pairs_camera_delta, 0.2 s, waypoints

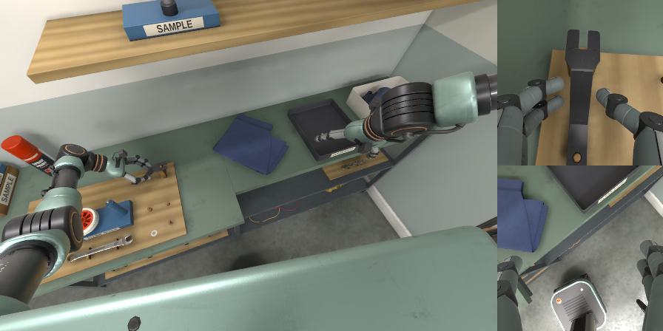R 272 -58 564, 5 14 99, 96 26 -8, 126, tips 0 -75 146, 12 74 147, -12 74 147. L -404 25 801, 63 20 75, 35 80 -50, 36, tips 0 27 146, 12 -26 147, -12 -26 147. Base. Camera 1574, 0 -53 -85

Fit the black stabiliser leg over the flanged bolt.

R: position x=+0 y=+0 z=+0 | L: position x=+3 y=+1 z=+3 rotation rx=+0.0 ry=-0.1 rz=+0.0 grip=+1 thumb thumb_x=+0 thumb_y=+0 thumb_z=+0 index index_x=+0 index_y=+0 index_z=+0 middle middle_x=+0 middle_y=+0 middle_z=+0 | base forward=+0 left=+0 turn_left=+0.0
